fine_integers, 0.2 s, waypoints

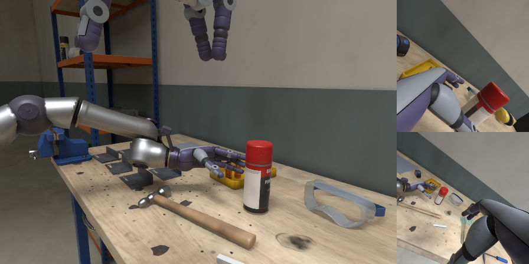R 306 -348 1258, 0 0 -100, 93 -36 0, 106, tips 16 -12 136, 28 115 137, 6 116 138, -11 31 88. L 678 -231 997, 0 -98 -19, -100 0 -1, 106, tips 17 12 136, 28 -115 137, 5 -116 138, -18 -116 134. Camera 131 -528 1221, 78 59 -20, 60 -80 1
30618,-34846,125829,-25879,-17810,-6,10560,1649,-1245,13563,2838,11469,13733,550,11575,13786,-1090,3084,8836,67787,-23119,99659,13430,-13572,11156,10560,1657,1215,13573,2840,-11491,13726,550,-11562,13783,-1764,-11603,13378

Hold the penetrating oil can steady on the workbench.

31057,-34766,125629,-25878,-17810,-9,10560,1644,-929,13618,2788,11169,13783,550,11275,13786,-1105,3102,8942,67866,-23560,99659,13449,-13603,11121,10560,1655,961,13624,2840,-11241,13776,550,-11262,13783,-1764,-11303,13378
